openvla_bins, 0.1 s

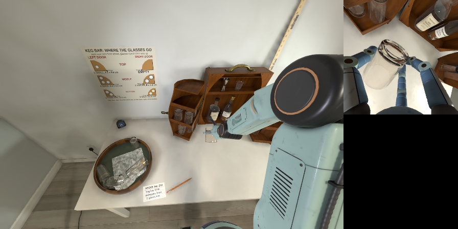R 278 113 746, 9 17 98, 99 -10 -7, 43, tips 0 -63 145, 10 9 149, -9 9 149. Base. Head -3 43. Camera 784, 0 -73 -68

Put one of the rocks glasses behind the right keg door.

147 127 126 138 136 132 51 128 128 128 128 128 128 128 128 128 128 128 128 128 128
